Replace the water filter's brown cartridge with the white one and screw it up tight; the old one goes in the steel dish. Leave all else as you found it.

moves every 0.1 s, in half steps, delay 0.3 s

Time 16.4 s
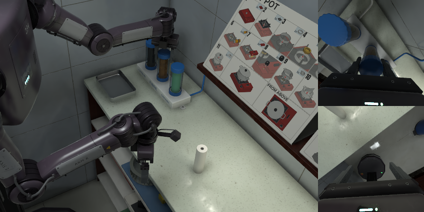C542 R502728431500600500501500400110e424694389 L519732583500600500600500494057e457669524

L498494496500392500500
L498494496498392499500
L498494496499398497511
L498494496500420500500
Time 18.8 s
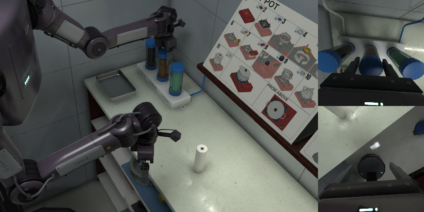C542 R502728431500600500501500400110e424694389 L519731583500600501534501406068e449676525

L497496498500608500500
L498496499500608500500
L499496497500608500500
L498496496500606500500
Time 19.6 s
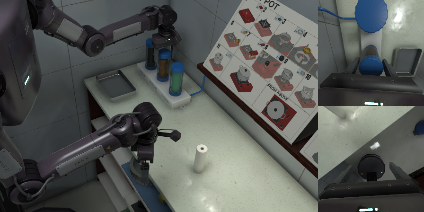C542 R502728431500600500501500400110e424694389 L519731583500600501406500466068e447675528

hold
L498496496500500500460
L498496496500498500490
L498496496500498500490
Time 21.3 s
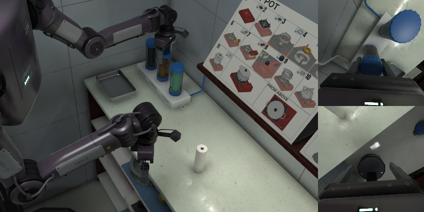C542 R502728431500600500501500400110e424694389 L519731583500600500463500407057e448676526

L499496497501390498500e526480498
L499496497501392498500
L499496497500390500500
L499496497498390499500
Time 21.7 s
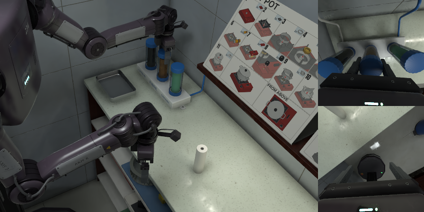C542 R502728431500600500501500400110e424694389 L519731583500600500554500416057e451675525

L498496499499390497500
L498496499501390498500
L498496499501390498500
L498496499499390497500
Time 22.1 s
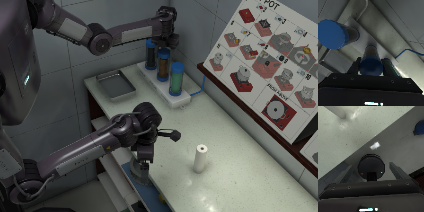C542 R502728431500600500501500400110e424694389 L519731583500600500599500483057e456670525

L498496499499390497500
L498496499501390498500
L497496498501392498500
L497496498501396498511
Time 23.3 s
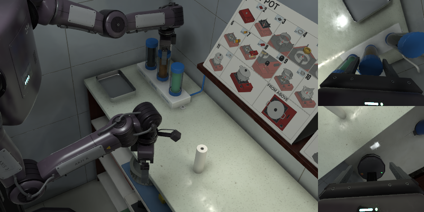C542 R502728431500600500501500400110e424694389 L519730583500600500518500598068e467656525

L496498495502608501500
L497496498502608501500
L497496498500608500500
L497496498500608500500
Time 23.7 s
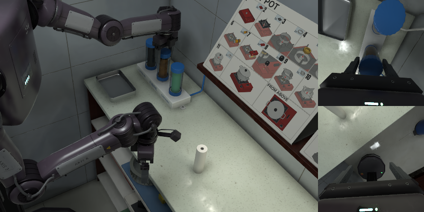C542 R502728431500600500501500400110e424694389 L519731583500600500579499562068e464661524

L497498498500608500500
L497498498500606500500
L497496498500606500500
L497496498500608500500
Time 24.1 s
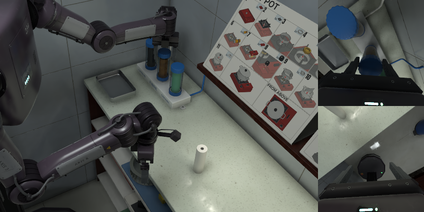C542 R502728431500600500501500400110e424694389 L519731583500600500598500482068e457668525

L497498498500606500500
L497498498500606500500
L497498498498608499500
L498496499498608499500
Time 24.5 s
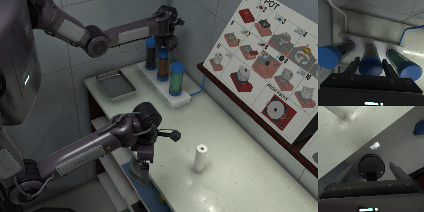C542 R502728431500600500501500400110e424694389 L519731583500600500544501410068e451674525

L499496497501606498500
L498498496501606498500
L498498496500608500500
L497496498500608500500
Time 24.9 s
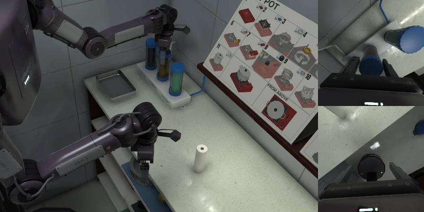C542 R502728431500600500501500400110e424694389 L519730583500600500472500404068e449676525

L498498499500608500500
L499498497500602500460
L497496498500580500460
L495496497500554500460
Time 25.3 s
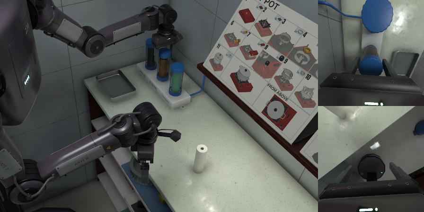C542 R502728431500600500501500400110e424694389 L519731583500600500410500456068e447676527

L498496496501526498500
L498496496501506498460
L498498496498500499490
L498498496498500499490
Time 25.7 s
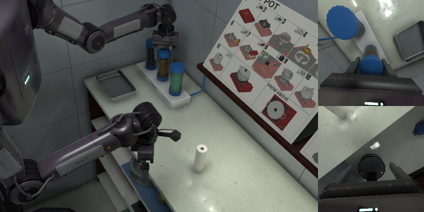C542 R502728431500600500501500400110e424694389 L519731583500600500400500509058e448673530

L498498496500500500490
hold
hold
hold
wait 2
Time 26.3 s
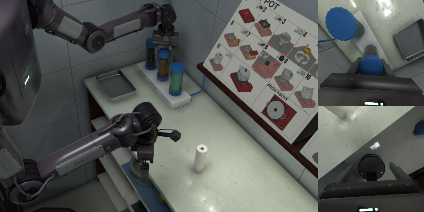C542 R502728431500600500501500400110e424694389 L519731583500600500400500510057e448673530

L498498496501456498500
L498496496501412498500
L498496496501398498500
L498496496501398498500
L498496496499398497500
L498496496499396497500
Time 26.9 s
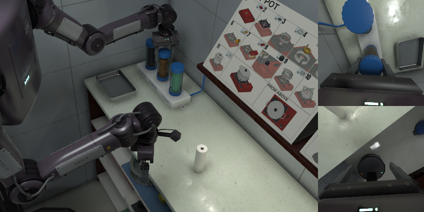C542 R502728431500600500501500400110e424694389 L519730583500600500405500468057e448674528

L498496496501396498500
L498496496501398498500
L498496496501398498500
L499496497501396498500
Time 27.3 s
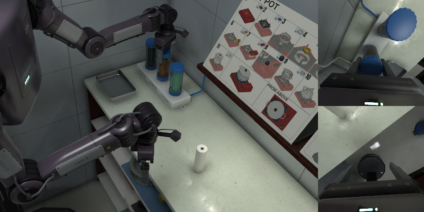C542 R502728431500600500501500400110e424694389 L519730583500600500456500410057e448676526

L499496497500396500500
L498496496500396500500e524480500
L497496498500398500500
L497496498500398500500
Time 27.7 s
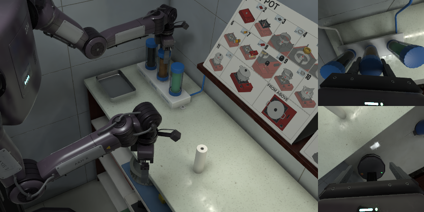C542 R502728431500600500501500400110e424694389 L519730583500600500533500406057e449676525

L498496496501396498500
L499496497500396500500
L497496498500396500500
L497496498500396500500
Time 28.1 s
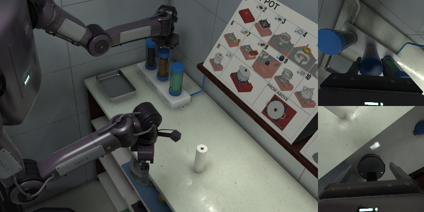C542 R502728431500600500501500400110e424694389 L519730583500600500594500466057e454671525

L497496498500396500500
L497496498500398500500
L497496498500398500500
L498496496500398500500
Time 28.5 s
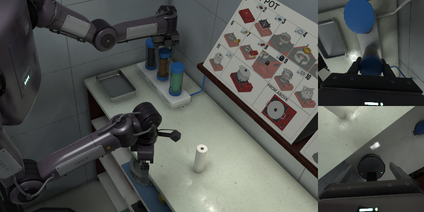C542 R502728430500600500501500400110e424694389 L519730583500600500590500543057e461665525

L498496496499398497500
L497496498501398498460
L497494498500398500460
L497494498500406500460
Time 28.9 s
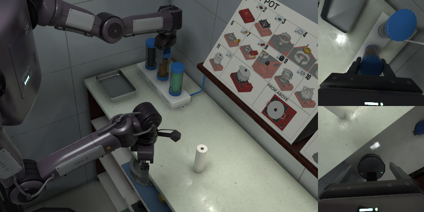C542 R502728431500600500501500400110e424694389 L519730583500600500532500595058e466658525

L497490498500442500490
L495488497500480500490
L495492497500498500490
hold
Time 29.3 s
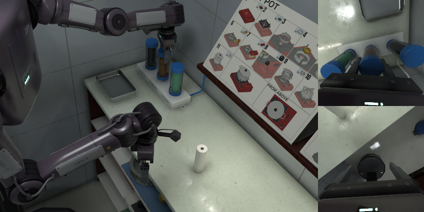C542 R502728431500600500501500400110e424694389 L519729583500600500469500595057e468653526

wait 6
L495496497
hold
L495496497
hold
hold
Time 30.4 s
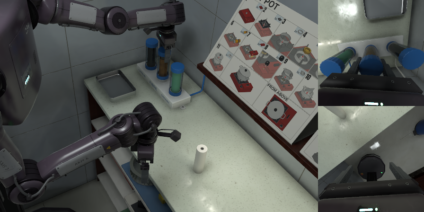C542 R502728431500600500501500400110e424694389 L519729583500600500468500595057e468653526

L495468497
L495440497
L497436498e499494509
L494446501501500498500e480522515
L493454500e467532524
L493456496e467526528
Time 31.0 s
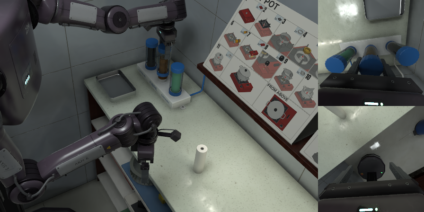C542 R502728431500600500501500400110e424694389 L519723583500600500468500595057e469651526

L496458492497500501500e471514529
L496456492498500499500e473510530
L497454493499502497500e460528524
L494452494501502498500e454542515
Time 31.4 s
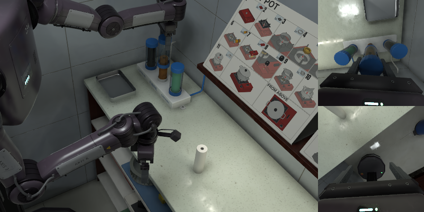C542 R502728431500600500501500400110e424694389 L519712584501600501468499595057e463657531

L493450496502502497500e466534504
L491456489506508492500e467540492
L483464474512516486500e453554483
L472480455518526481500e437564479
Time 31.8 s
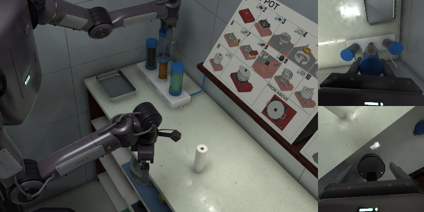C542 R502728431500600500501500400110e424694389 L519702583501600501470499595057e451665537

L459502436523540480500e417570469
L450524423526548483500
L448538419524552490500
L451548419521556497500
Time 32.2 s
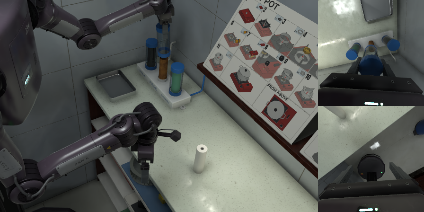C542 R502728431500600500501500400110e424694389 L514696576514598511485491598057e435679532

L456558422518556505500
L460568427514556512500
L465578433509558518500
L466584439503560524500
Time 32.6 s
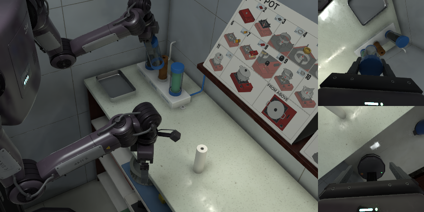C542 R502728430500600500501500400110e424694389 L504704561526595519519476595057e419689523

L464588442497562529500
L463584451492560530500
L465576462486554529500
L475564473486540524500
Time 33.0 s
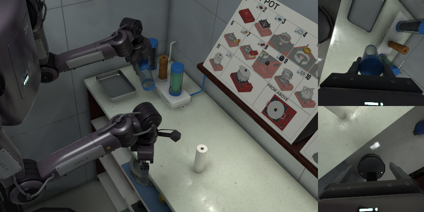C542 R502728431500600500501500400110e424694389 L495725545519597514567477571057e407695507

L487544487491522513500
L496524495497508505500
L497510498
hold
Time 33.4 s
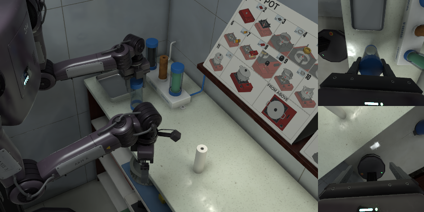C542 R502728431500600500501500400110e424694389 L489741538502600501590498543057e409695501

hold
hold
L498498499500500500521
hold
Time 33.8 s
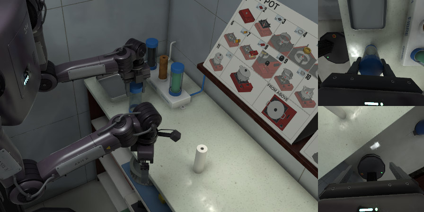C542 R502728430500600500501500400110e424694389 L489743537501600500591499541057e409696501

hold
L498496499
hold
L498490499
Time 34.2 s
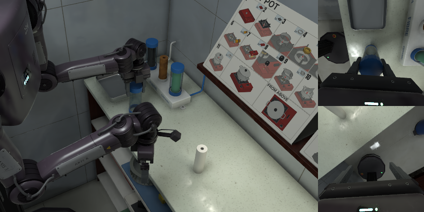C542 R502728431500600500501500400110e424694389 L489743537501600500591500541060e409696501

L497468498
L498444499
L499440504503504499500
L504444512507512500497
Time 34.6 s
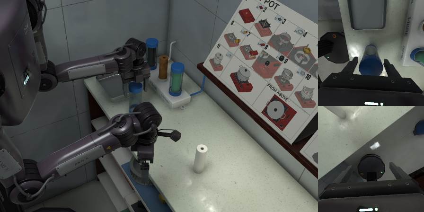C542 R502728431500600500501500400110e424694389 L489741537501600500591500541078e409695502

L520454538516530498500
L540462566521548497500
L552472583523560498500
L557476591524566500497
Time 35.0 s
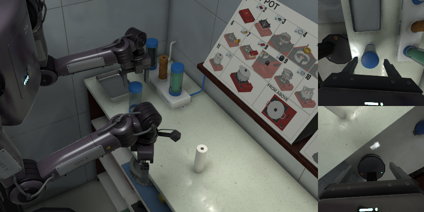C542 R502728431500600500501500400110e424694389 L490730539501600502593498537078e408694508

L557482594522570500500
L557490591518574502500
L556498588513574502500
L555506583509572501496
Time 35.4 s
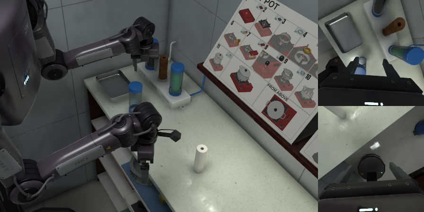C542 R502728431500600500501500400110e424694389 L501724557506598518600495493072e417692514

L549506564503560499500
L534502542500542500500
L515498520500522500500
L502498504
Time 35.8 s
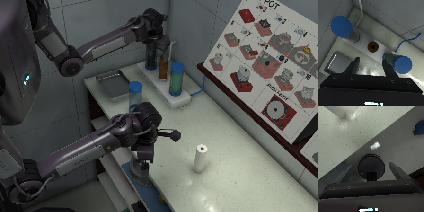C542 R502728431500600500501500400110e424694389 L514724577516596521581500441068e431689516

hold
hold
hold
hold
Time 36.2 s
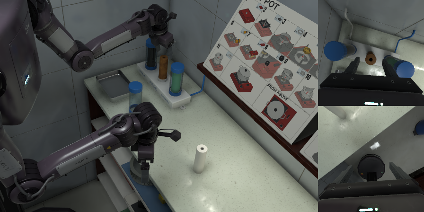C542 R502728431500600500501500400110e424694389 L519724583519597517567500426068e437686518

L500498500
L500498500
hold
hold
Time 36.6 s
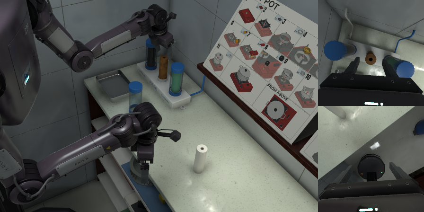C542 R502728430500600500501500400110e424694389 L519724583519597517567500426068e437686518

L500514500500500500496
L503530502500500500488
L502542504
L502546504500500500485
